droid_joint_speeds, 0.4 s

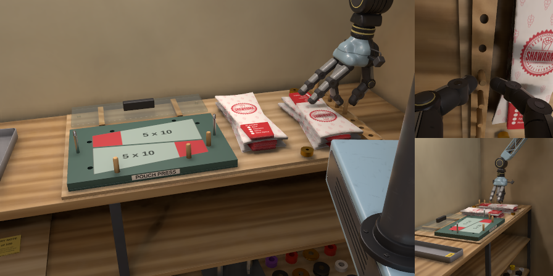R joints 16 44 25 102 -20 39 -88, 721 59 71, -3 9 -100, -29 95 9, 18, tips 0 -22 176, 30 124 157, 0 19 178, -30 125 157. Torso joints 570. Camera -432 396 582, 87 4 -49, 4 -100 -1

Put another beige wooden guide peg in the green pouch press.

[0.00, 0.01, -0.01, 0.00, -0.01, -0.01, 0.00, 0.95, 0.000, 0.008, 0.001, 0.000, 0.007, -0.004, 0.000, -0.003, 0.004, 0.000, 0.005, -0.002, 0.000]
